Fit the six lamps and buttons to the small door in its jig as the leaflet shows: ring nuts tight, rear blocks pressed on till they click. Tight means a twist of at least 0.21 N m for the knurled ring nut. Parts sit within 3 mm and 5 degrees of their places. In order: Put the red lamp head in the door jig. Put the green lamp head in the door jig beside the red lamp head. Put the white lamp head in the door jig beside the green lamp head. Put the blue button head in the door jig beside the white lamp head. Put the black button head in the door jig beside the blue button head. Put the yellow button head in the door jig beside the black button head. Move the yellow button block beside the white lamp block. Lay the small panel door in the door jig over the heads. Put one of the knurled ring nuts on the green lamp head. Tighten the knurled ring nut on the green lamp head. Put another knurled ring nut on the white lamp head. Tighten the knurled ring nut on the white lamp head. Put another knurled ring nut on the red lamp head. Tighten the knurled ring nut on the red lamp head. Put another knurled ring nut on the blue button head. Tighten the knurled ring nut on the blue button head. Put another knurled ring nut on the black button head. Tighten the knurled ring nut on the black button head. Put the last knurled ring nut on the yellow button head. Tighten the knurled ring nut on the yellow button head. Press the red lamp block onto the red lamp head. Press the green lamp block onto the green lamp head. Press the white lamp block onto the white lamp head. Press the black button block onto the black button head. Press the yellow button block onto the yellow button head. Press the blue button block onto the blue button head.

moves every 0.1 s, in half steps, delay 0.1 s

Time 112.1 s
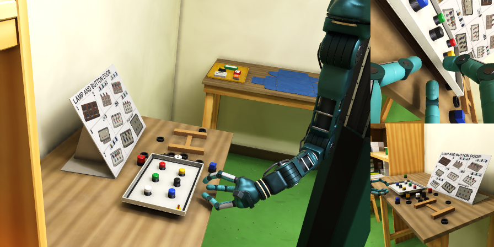C525 R532663488410521538522446581032t500475652i521512652m479512653e629639532

hold
hold
R502476504497500497500t500498500i502501500m498501500
R503452511490498493500t500493500i506504500m494504500
R497440533471500484500
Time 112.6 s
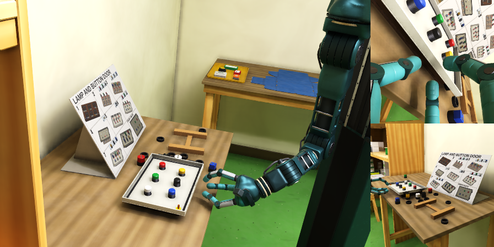C525 R532660488410523538521448583034t500474652i522513652m478513653e629639532

R492438556452502478500
R490446564442502474500
R489464566441504473500
R486478566441506473500
R483486569439510469500
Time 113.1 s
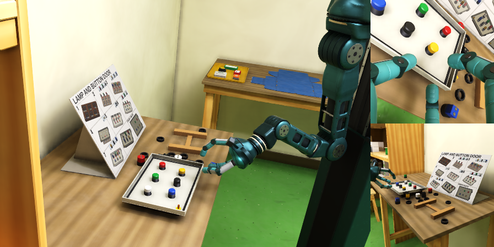C525 R531648504420557520516487598046t500469652i527516652m473516653e637638530

R482492573438514464500
R481496580438516462500
R478506589433518455500
R480514593433520449500
R482524581441520451500
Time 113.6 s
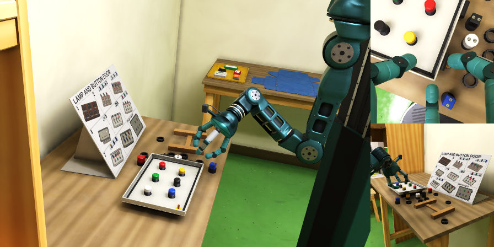C525 R526648524447584485533537587046t500469652i527516652m473516653e619640525

R486532563453516457500
R490536537469510469500
R492532517484504482500
R496520504494502492500
hold
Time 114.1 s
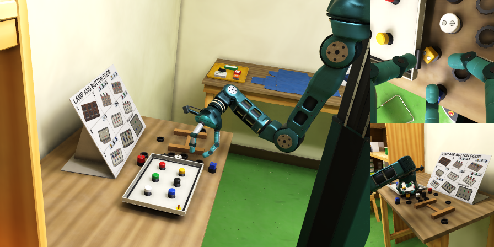C525 R524657536471587460554549568046t500469652i527516652m473516653e603637536

R500500500
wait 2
Rt500497500
Rt500485502
Rt500486502
Rt500486501
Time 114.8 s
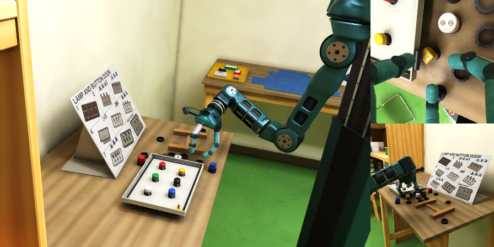C525 R524657536471587461555549568049t500464653i527516652m473516653e603636536

Rt500486500
Rt500487500
Rt500490500
Rt500493500
Rt500495500
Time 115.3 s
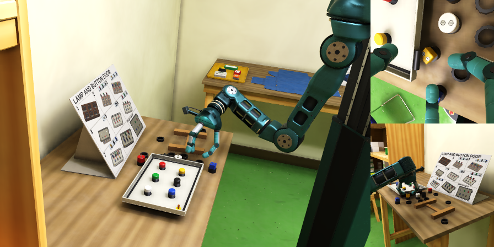C525 R524657536471587461555549568064t500442654i527516652m473516653e603636536

Rt500496501
Rt500496501
Rt500496501
Rt500495500
R499502499t500495500
R494510497t500495500
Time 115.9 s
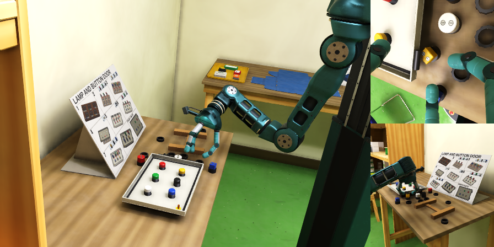C525 R524657536471587461555549568070t500433655i527516652m473516653e603636536

R488518495501500501500t500495500
R486522492t500495500
R487522488t500495499
R489522485t500495499
R489520482t500495499
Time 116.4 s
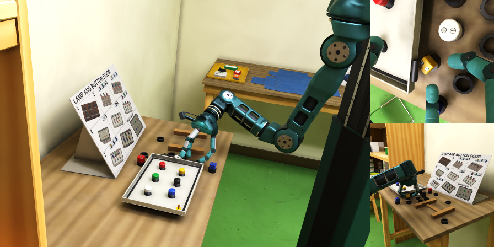C525 R521662533470587461554549568075t500425654i527516652m473516653e603637535

R492518482
R495516482t500496500
R496514483t500496499
R495512485t500496499
R495510487t500495498
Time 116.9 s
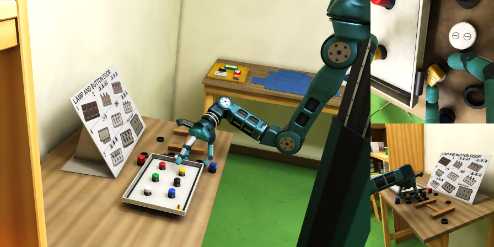C525 R519667529470587461554549568080t500418653i527516652m473516653e603637533

R497506492t500496499
R500504494t500497499
R500502497t500497499
R500500497t500497499
Rt500497499
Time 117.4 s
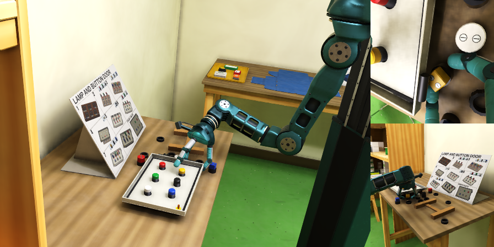C525 R518668527470587461554549568083t500412652i527516652m473516653e604637532

R500500500
Rt500499500
Ri496497501m505497501
Rm504498501
Rm504498501
Ri495497500m505497500
Ri495497500m506497499
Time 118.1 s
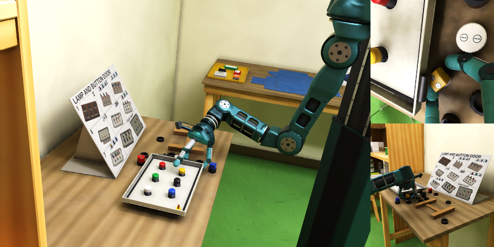C525 R518668527470587461554549568080t500409651i524514653m476514654e604637532

Ri494497500m506496499
Ri494497500m507496499
Ri493496499
Ri493496498m508495497
Rm509495496
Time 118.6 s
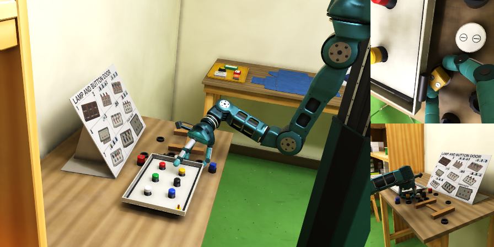C525 R518668527470587461554549568075t500409651i521512655m480511654e604637532

hold
Rm509495496
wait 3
R499500501
R500500506
R500500508
R500500511
R503500514
R504500517
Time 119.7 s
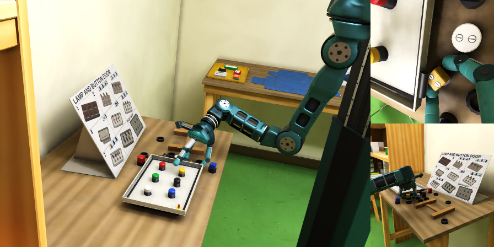C525 R518668528470587461554549568075t500409651i521512655m480511654e603637533

R504500517
R502500513
R502502510
hold
hold
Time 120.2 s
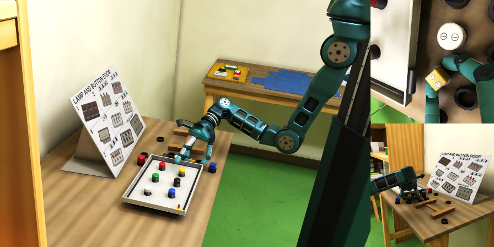C525 R519668532470587461554549568075t500409651i521512655m481511654e603637534

hold
R502500504
R505500507
R506500508
R505500507
hold
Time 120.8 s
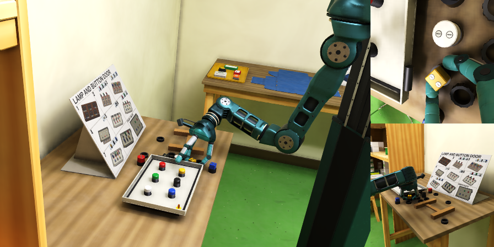C525 R520668533470587461554549568075t500409651i521512655m481511654e603637535

hold
hold
Ri506503500m496502499
Ri505503500
Ri505503500m496502499
Ri506503500m494503500
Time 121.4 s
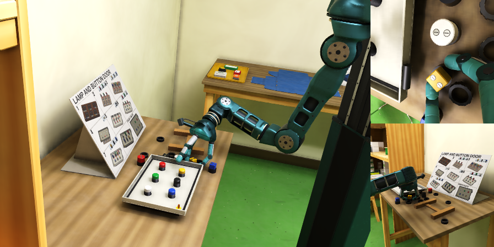C525 R520668534470587461554549568079t500409651i524514654m478513653e603637535

Ri506503501m496503501
Ri505503502
Ri501501502m500500501
Ri498499501
Ri497498501
R500504500i496498501
hold
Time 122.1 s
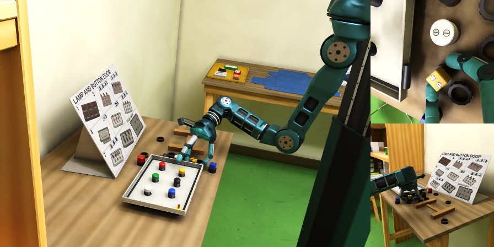C525 R520668534470587462554549568082t500409651i525514655m474515654e603637535

hold
R501496499i501501500
R501490501i504502499
R500480506
R502470507i504502499m499501499
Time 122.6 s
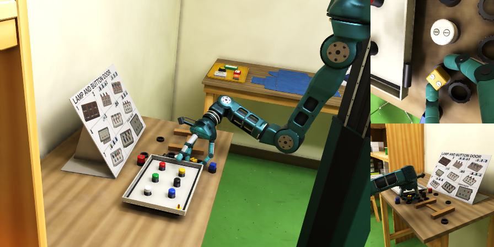C525 R520666534470587461554549568082t500409651i524514655m474515654e603637535

R502460510i504502499
R502458510
R502462510i501501498
R502472507i500500498
R502484504
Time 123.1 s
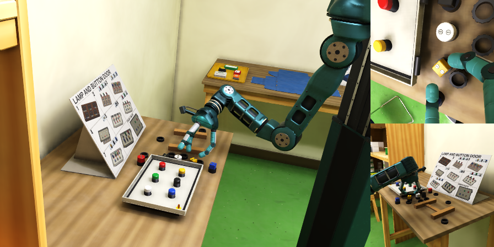C525 R521656537470587461554549568085t500409651i527516653m473515653e601636537

hold
hold
hold
R499496501t500512501i503502500m497502499
R500490503t500517501
R500484506t500517501i502501500
